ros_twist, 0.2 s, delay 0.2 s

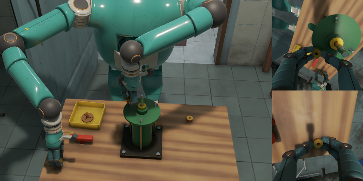R 590 -300 22, 15 -1 -99, 98 -10 15, 22, tips 0 -20 146, 12 19 147, -12 19 147. L 474 -33 214, -15 -5 -99, 94 31 -16, 15, tips 0 16 144, 12 -17 146, -12 -15 146. Base. Camera 1347 -26 1049, -74 1 -67, 3 100 -1

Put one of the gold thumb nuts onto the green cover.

right_twist: {linear: {x: 0.000, y: 0.000, z: 0.000}, angular: {x: 0.00, y: 0.00, z: 0.00}}
right_gripper: {position: 0.002}
right_thumb: {thumb_x: 0.000, thumb_y: 0.053, thumb_z: -0.025}
right_index: {index_x: 0.000, index_y: -0.036, index_z: -0.014}
right_middle: {middle_x: 0.000, middle_y: -0.040, middle_z: -0.017}
left_twist: {linear: {x: -0.008, y: -0.008, z: 0.000}, angular: {x: 0.00, y: 0.00, z: 0.00}}
left_gripper: {position: 0.000}
left_thumb: {thumb_x: 0.000, thumb_y: 0.000, thumb_z: 0.000}
left_index: {index_x: 0.000, index_y: 0.000, index_z: 0.000}
left_middle: {middle_x: 0.000, middle_y: 0.000, middle_z: 0.000}
cmd_vel: {linear: {x: 0.000, y: 0.000}, angular: {z: 0.00}}
